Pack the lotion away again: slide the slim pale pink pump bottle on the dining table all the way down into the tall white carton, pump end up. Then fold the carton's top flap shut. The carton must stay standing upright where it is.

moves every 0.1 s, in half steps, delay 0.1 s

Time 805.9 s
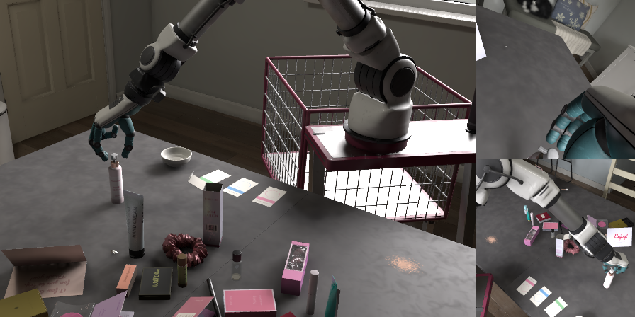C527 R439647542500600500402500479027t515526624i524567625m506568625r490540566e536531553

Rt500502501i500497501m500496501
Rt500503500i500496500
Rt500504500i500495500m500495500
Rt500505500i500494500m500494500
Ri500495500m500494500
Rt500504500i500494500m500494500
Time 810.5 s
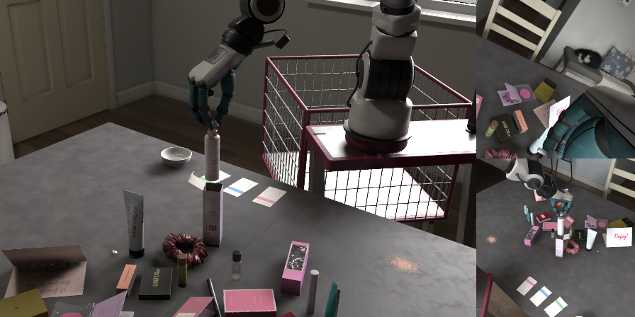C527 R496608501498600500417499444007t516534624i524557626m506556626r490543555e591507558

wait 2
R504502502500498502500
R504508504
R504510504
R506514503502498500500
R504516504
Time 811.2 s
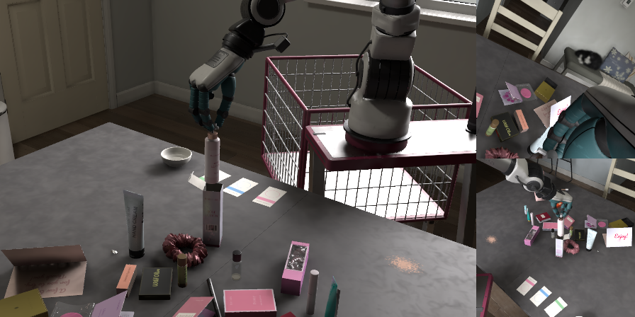C527 R497611502498600501418498443007t516534624i524557626m506556626r490543555e590507558

R502518502
R502524502
R502532502
R502546504
R502558502
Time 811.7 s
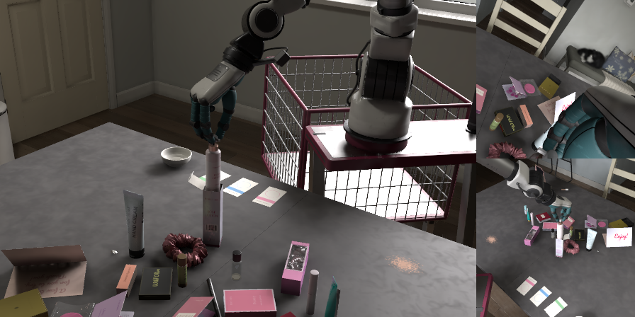C527 R497620502497600501418499443007t516534624i524557626m506556626r490543555e584509556

R500556502
R502548504
R502544502t501516495m500493497
R502546502
R502546500
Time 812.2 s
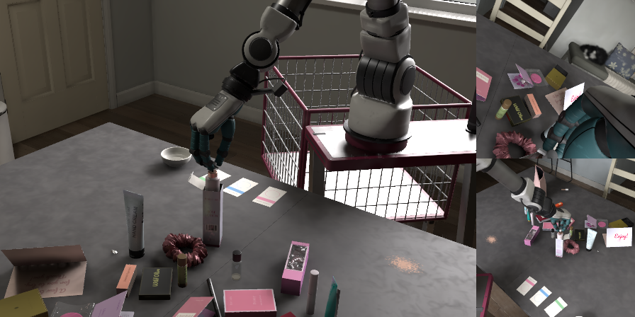C527 R497634502497600501418499443007t515534624i524557626m506556626r490543555e568512559

R502534500
R504520500
R504506502498500502500
R502500502
hold
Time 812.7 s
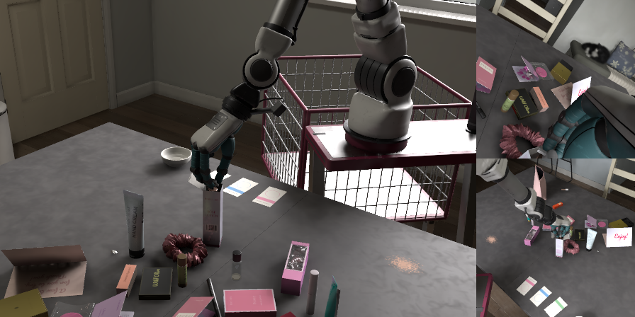C527 R497641502497600500418498443007t515534624i524557626m507556626r490543555e561514561

hold
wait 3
R502496504
hold
hold
hold
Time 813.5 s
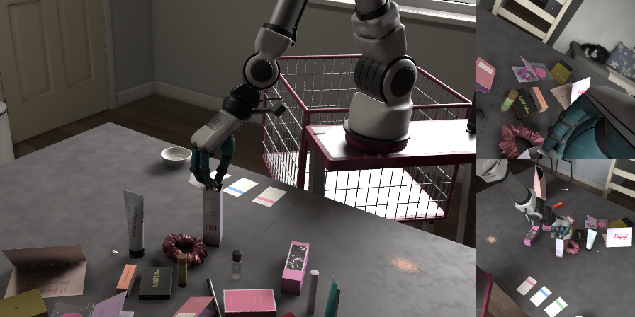C527 R497641502497600500418497443007t515534624i524557626m507556626r490543555e561514561

Rt500508497i499496498m499496498
Rt501500500i500499500m500499500
Rt500498500i500502500m500502500
Rt500496500i500504500m501505500
Rt500496500i500505500m500505500
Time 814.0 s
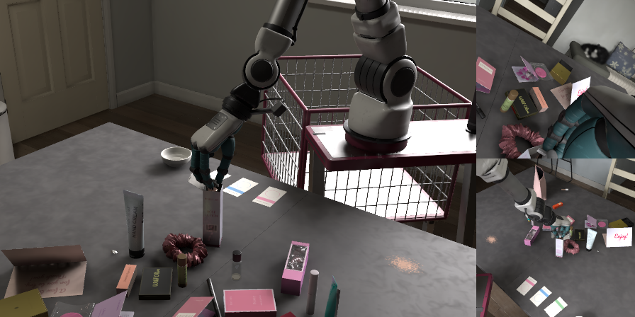C527 R497641502497600500418497443011t516532625i524559626m507557626r490543555e561514561

hold
R502498502t500501500m500503500r500498504
Rm500502499r500497506
R502492502t500499499i500503499m500504499r500498508
R502484502500500498500t499498500
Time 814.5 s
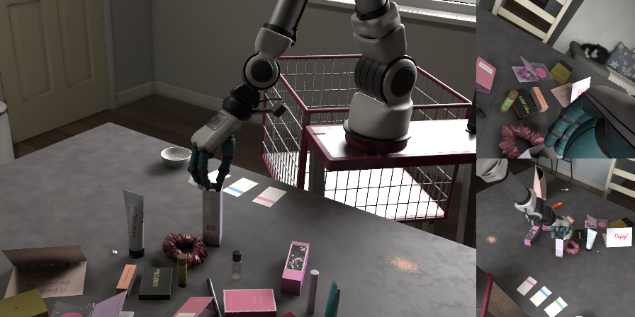C527 R497641502497600500418498443018t516530624i524563626m507564625r490540561e561514561

R500472502500500496500m500502500r500500504
R500458502500500496500
R502454502500500496500r500500502
R502464502
R502478502
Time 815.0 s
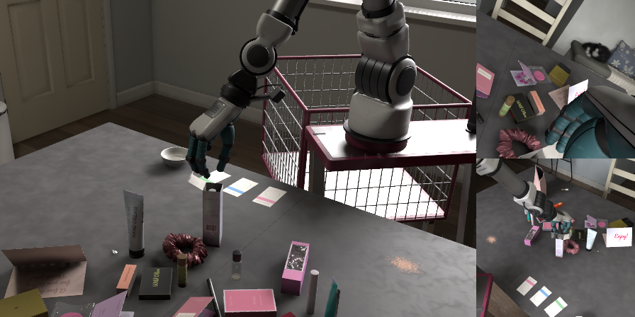C527 R497633502500600501418500443023t515528625i524566625m507566625r490540566e572511558

hold
R502496502
R500496502498500500500
R502496502
R502496504500500500500
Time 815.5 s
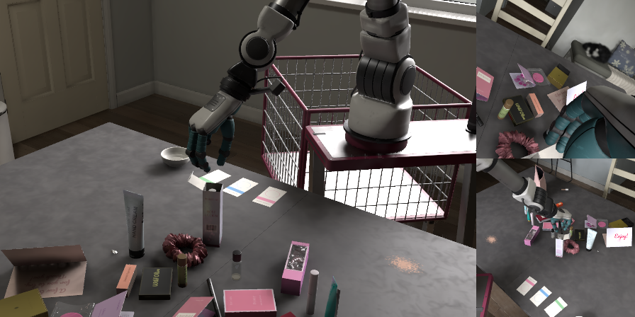C527 R496631502500600500418500443023t515528625i524566625m507566625r490541566e572511558

hold
hold
hold
R498498504498498498500
R491498505499494494500
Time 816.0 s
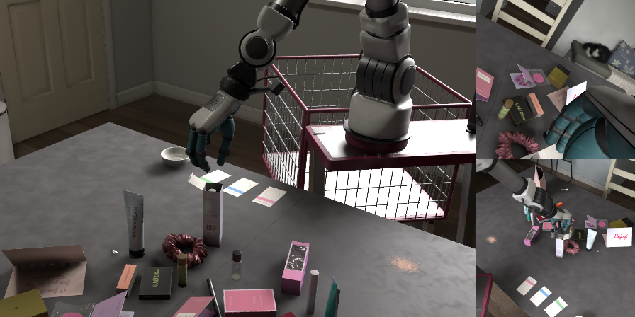C527 R496631502501600500418501442023t515528625i524566625m507566625r490541566e572511559

R481496510497490488500e476508503
R473496511496486483500e464512502
R460498516494480477500e445518508
R454498521493476473500e431526507
R452502521489474471500
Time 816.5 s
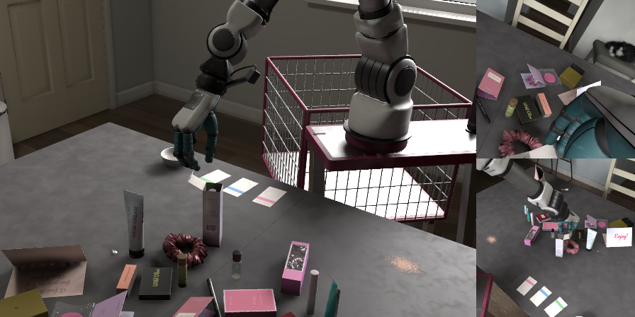C527 R487632506521598498431513429023t515528625i524566625m507566625r490541566e560515560

R452508519487474468500
R456516515487476470500
R467524511489480473500
R483532508490486477500
R502536504492492483500
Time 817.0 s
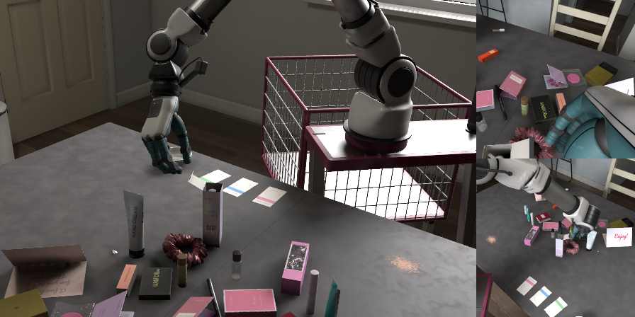C527 R480638508545589494450520416023t515528625i524566625m507566625r490541566e539527561

R512534501495496487500
R518524500499500492500
R520504500
R518486500
R518478498
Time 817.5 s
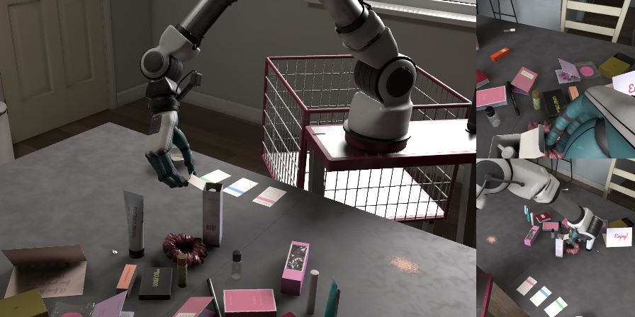C527 R483642508549587493451521415023t515528625i524566625m507566625r490541566e536529561

R520476498
R522478500499500506500
R522480500501500514500
R526484499502500522500
R530486497503498528500
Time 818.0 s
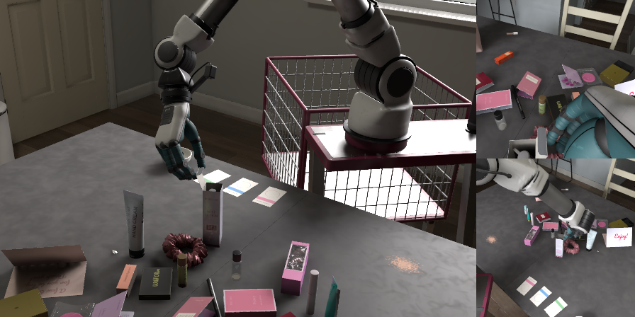C527 R489637507541591494449517416023t515528625i524566625m507566625r490541566e544522562

R534488498505500533500
R534494498505500533500
R534502498504500535500
R530506499505500533500
R526510499503500528500
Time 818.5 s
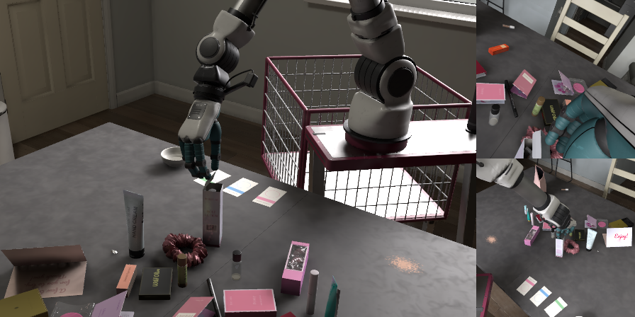C527 R497638505509600498446504416023t515528625i524566625m507566625r490541566e556515566

R518512500502500522500
R514512503503500514500
R510512503
R506506501
hold
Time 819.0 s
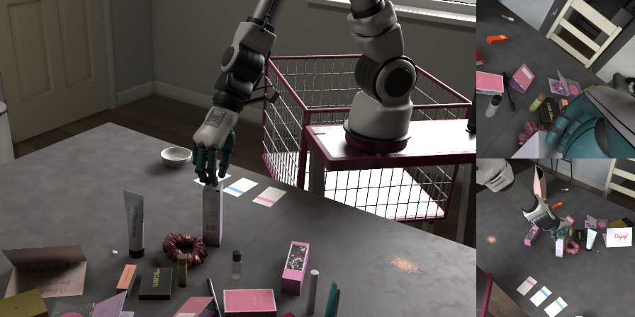C527 R499641505500600500446500416023t515528625i524566625m507566625r490541566e556515569

R502496502500500502500
hold
hold
R502488502
R502474502t500494500i500506501m500506500
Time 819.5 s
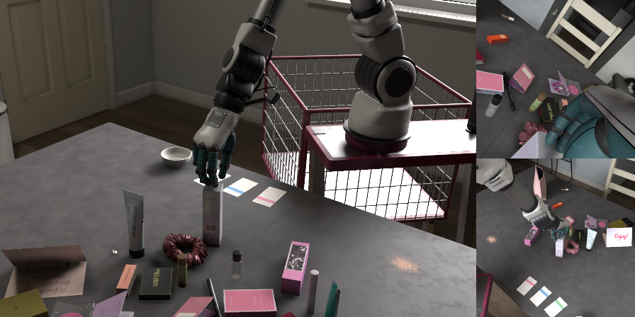C527 R499641505500600500446500416023t515528625i524566625m507566625r490541566e557514569

R500454502t500482500i500518501m500518500
R500440502t500477500i500522500m500521500
R507420507m500517500
R519404514
R528406523
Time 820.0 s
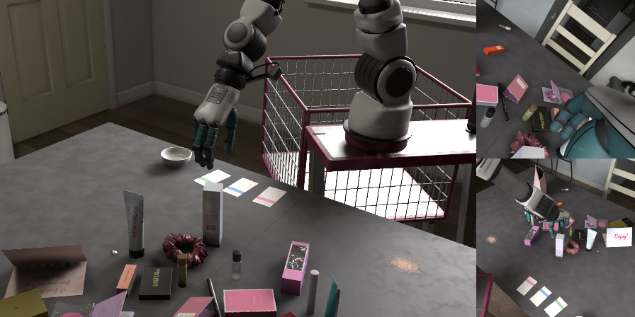C527 R501620507499600500446499416069t515505625i524589625m507589625r490541566e572508572

R533426530
R529452527
R522470518
R513486509
hold
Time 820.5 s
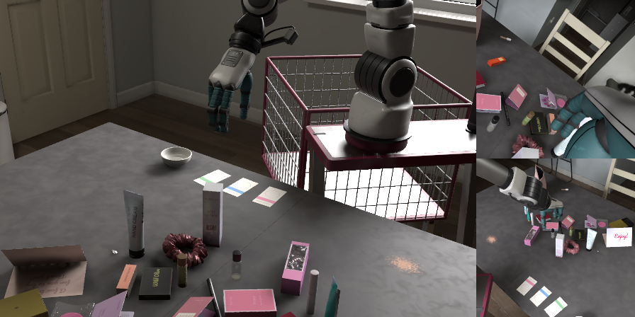C527 R506612512499600500446500416070t514504625i524589625m507589625r490541566e585505577

hold
hold
hold
hold
hold
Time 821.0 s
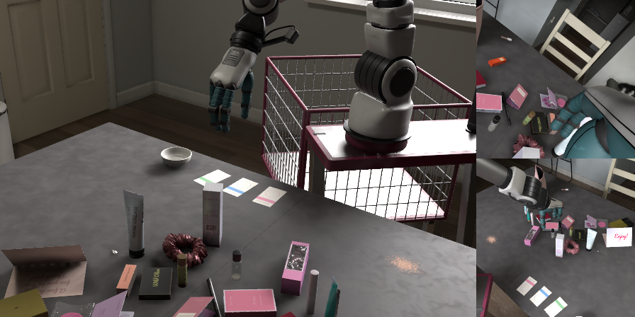C527 R507612511500600500446500416070t514504625i524589625m507589625r490541566e585505577

hold
hold
hold
hold
hold
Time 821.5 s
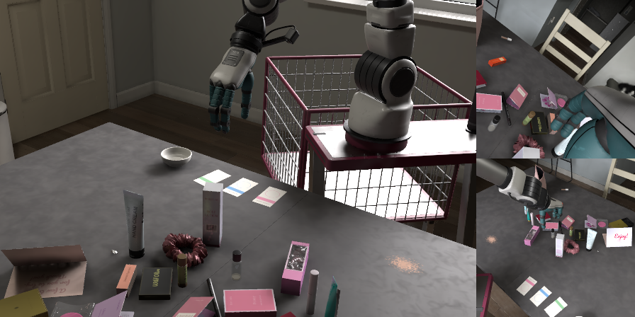C527 R507612511500600500446500416070t514504625i524589625m507589625r490541566e585505577

done
